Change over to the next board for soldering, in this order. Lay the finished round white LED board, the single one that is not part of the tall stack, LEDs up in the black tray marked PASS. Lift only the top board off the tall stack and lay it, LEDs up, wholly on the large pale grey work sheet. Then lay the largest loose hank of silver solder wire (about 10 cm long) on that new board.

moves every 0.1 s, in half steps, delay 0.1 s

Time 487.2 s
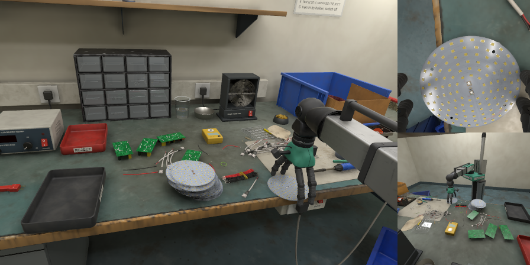C526 R578620412500600501474499597126t518426646i518575646m482575647r482426646e582558387

R503500489503500501500
R502500495510500502500
R502498495519500506500
R502494490527500508500
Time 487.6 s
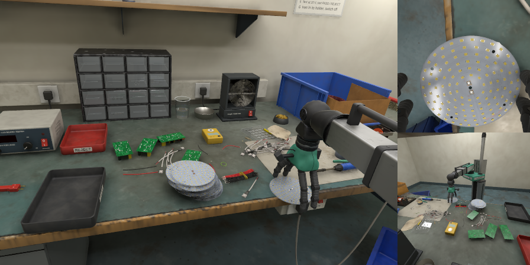C526 R579620410498600508474491596126t518426646i518574647m482575647r482426646e584558380

R504488486533500507500
R505484484536500508500
R506478481534500509500
R503474480534500509500
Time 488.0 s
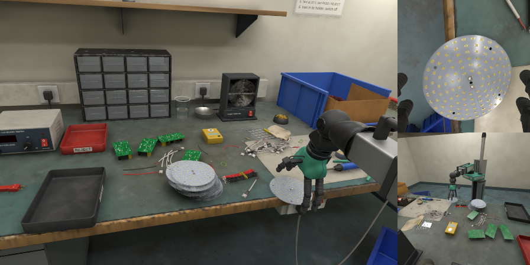C526 R580616407491594533476466591126t518426646i518574647m482574647r482426646e588558362

R504470482534500509500
R505470484531500508500
R505476488523500506500
R503484492514500504500
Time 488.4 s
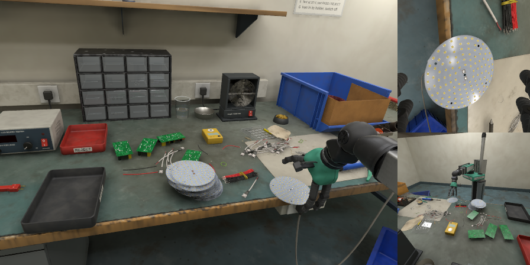C526 R580610404486584553478445581126t518426646i518574647m482574647r482426646e592558347

R501492497
R500496500503500501500
hold
hold
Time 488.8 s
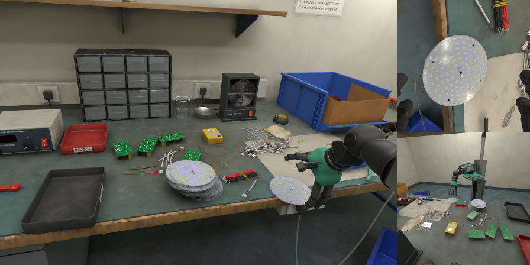C526 R580608404485582555479443579126t518426646i518574647m482574647r482426646e592558345

R500504500
R500512500e500512500
R500526500e500526500
R500542500e499538503
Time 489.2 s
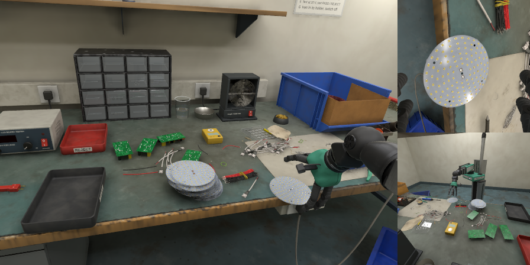C526 R580611404485582555479443579126t518426646i518574647m482574647r482426646e592561345

R500550500e497544504
R500550500e499544503
R500542500e499544498
R500528500e501530497
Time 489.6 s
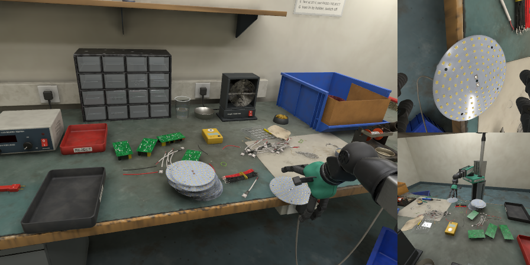C526 R580621404485582555479443579126t518426646i518574647m482574647r482426646e592571345

hold
hold
hold
hold
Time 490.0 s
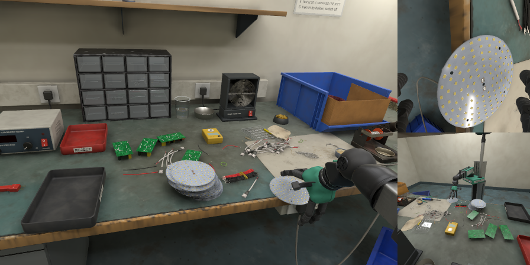C526 R580623404485582555479443579126t518428646i518572647m482572647r482429647e592572345

Rt500505500i500496500m500496500r500504500
Rt500506500i500495500m500495500r500506500
Rt500506500i500495500m500495500
Rt500504500i500496500m500496500r500505500
Rt500503500i500496500m500496500r500505500
Rt500503500i500496500m500496500r500505500
Rt500503500i500496500m500496500r500505500
Rt500503500i500496500m500496500r500505500
Rt500503500i500496500m500496500r500505500
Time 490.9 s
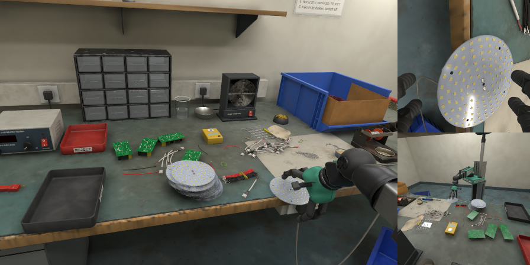C526 R580623404485582555479443579108t518438646i518562647m482562647r482441647e592572345

Rt500503500i500496500m500496500r500505500
Rt500503500i500496500m500496500r500505500
Rt500503500i500496500m500496500r500505500
Rt500503500i500496500m500496500r500505500
Rt500503500i500496500m500496500r500505500
Rt500504500i500496500m500496500r500505500
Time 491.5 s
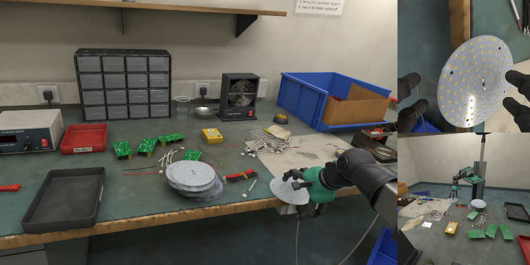C526 R580623404485582555479443579098t518442646i518556647m482556647r482448647e592572345

Rt500504500i500496500m500496500r500505500
Rt500504500i500496500m500496500r500505500
Rt500504500i500496500m500496500r500505500
Rt500504500i500496500m500496500r500505500
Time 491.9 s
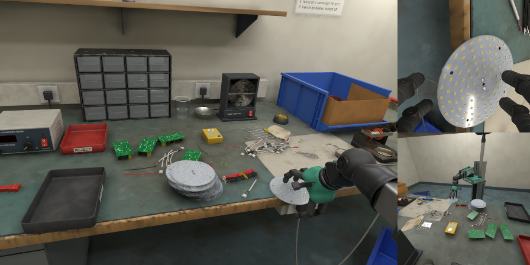C526 R580623404485582555479443579089t518447646i518552647m482552647r482454647e592572345

Rt500504500i500496500m500496500r500505500
Rt500504500i500496500m500496500r500505500
Rt500504500i500495500m500496500r500505500
Rt500504500i500495500m500495500r500505500
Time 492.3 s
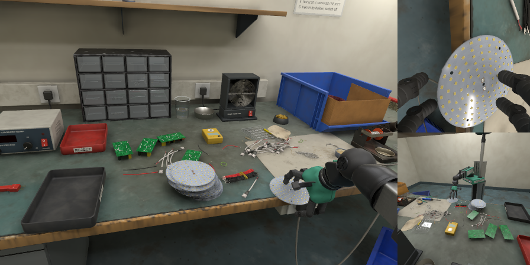C526 R580623404485582555479443579079t518452646i518547647m482547647r482459647e592572345

Rt500503500i500495500m500495500r500505500
Rt500503500i500495500m500495500r500505500
Rt500504500i500495500m500495500r500505500
Rt500505500i500495500m500495500r500505500
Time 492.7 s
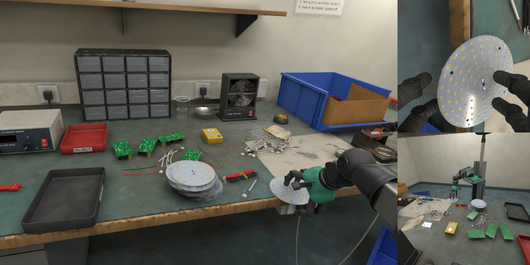C526 R580623404485582555479443579069t518456646i518541647m482542647r482465647e592572345

Rt500505500i500495500m500495500r500505500
Rt500505500i500495500m500495500r500505500
Rt500505500i500495500m500495500r500505500
Rt500505500i500495500m500495500r500505500
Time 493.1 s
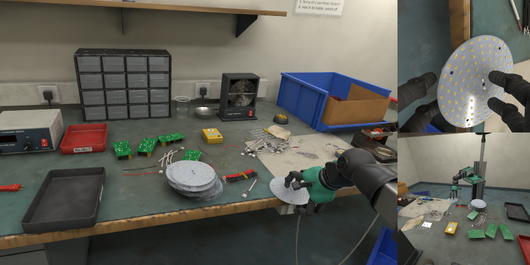C526 R580623404485582555479443579058t518462646i518536647m482536647r482470647e592572345

Rt500505500i500495500m500495500r500505500
Rt500505500i500495500m500495500r500505500
Rt500505500i500495500m500495500r500505500
Rt500505500i500494500m500494500r500505500
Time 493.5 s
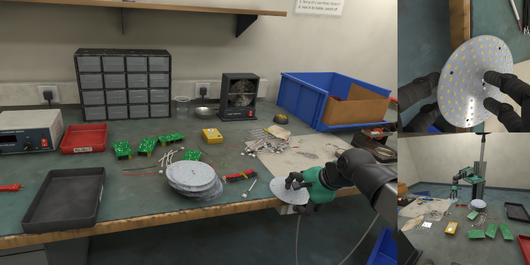C526 R580623404485582555479443579046t518468646i518530647m482531647r482476647e592572345

Rt500505500i500494500m500494500r500505500
Rt500505500i500494500m500494500r500505500
Rt500505500i500494500m500494500r500505500
Rt500505500i500494500m500494500r500505500
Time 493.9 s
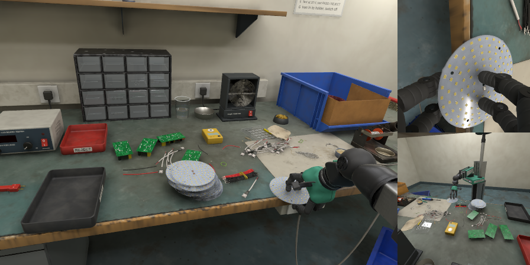C526 R580623404485582555479443579033t518474646i518524647m482524647r482481647e592572345

Rt500505500i500494500m500494500r500505500
Rt500505500i500494500m500494500r500505500
Rt500499500i500499500m500499500r500505500
Rt500501500i500497499m500498499r500501500
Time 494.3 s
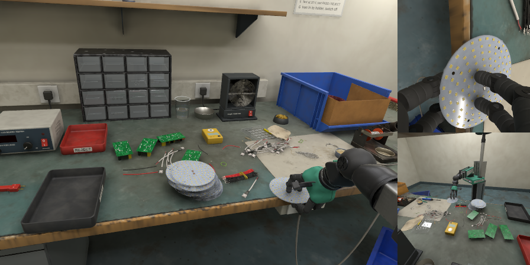C526 R580622404485582556479442579028t518477647i518521647m482521647r482486647e592572345

Rt500506498i500490497m500490497r500507497
Rt500512496i500483493m500483493r500515493
Rt500515495i500478491m500478491r500520491
Rr500518492
Rm500481493
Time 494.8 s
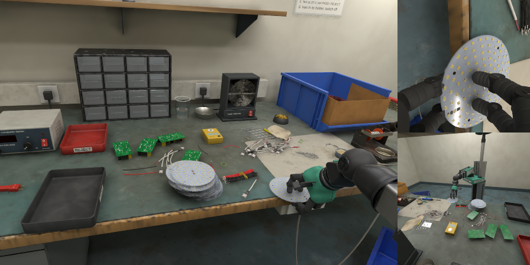C526 R581622404485581557479441578019t518482645i518517645m482516645r482491645e593572344

Rr500515493
hold
hold
R499508503
R499500503e497490511
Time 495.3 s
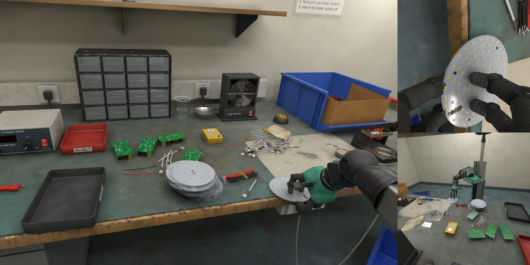C526 R581621404484580558479440577016t518482645i518514644m482514644r482490645e593572344

R499484503e497474511
R499468503e498462510
R500460500e497456508
R500464500t500505498i500489496e497458508
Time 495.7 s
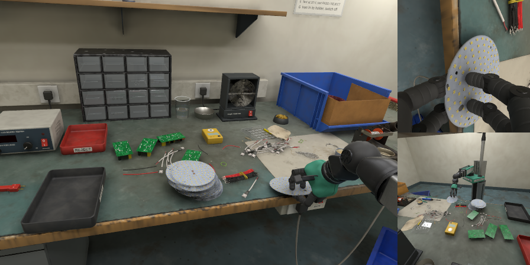C526 R580615404485581557479441578004t518489643i518508643m482509643r482492645e593565344

R500476500m500490496r500515492e497472508
Ri500494498
hold
hold
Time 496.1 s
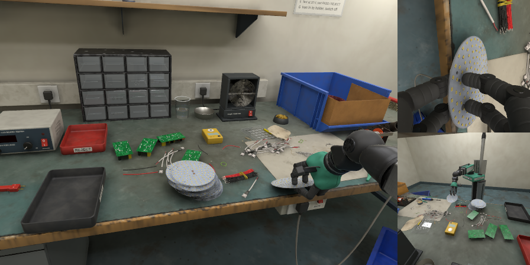C526 R580611404485582556479442579001t518489643i518506642m482508643r482493644e592561345

hold
R497496504503500501500
R493490508508500503500
R487478514518500504500
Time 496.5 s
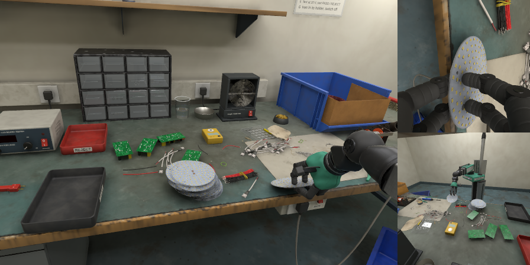C526 R580610405484580558479440577000t518489643i518506642m482508643r482493644e592561344

R479466520525500505500r500513493
R468454521531500508500i500496498r500512494
R454446520534500509500m500490496r500511495
R427444511534500509500
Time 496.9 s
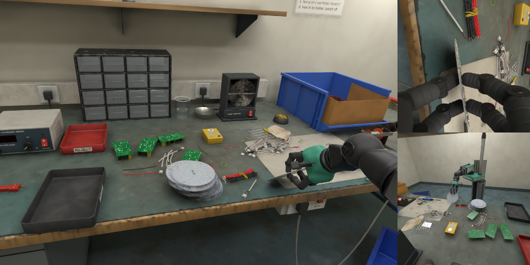C526 R573601410480564574483423562000t518490643i518505642m482509643r482495643e588561339

R404446506531500508500m500489495r500510495
R393454498526500507500
R390462493521502505500
R385476488512502505500
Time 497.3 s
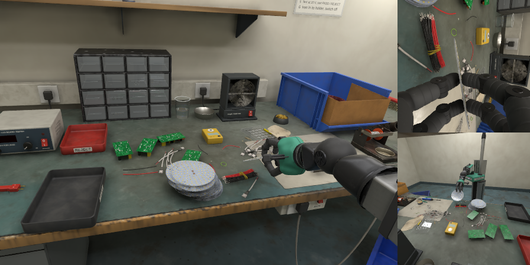C526 R550590410479547585488412546000t518490643i518505642m482508643r482495643e571561334

R382490483
R381498481500500500500
R382500479500502500500
R381500479m500489494
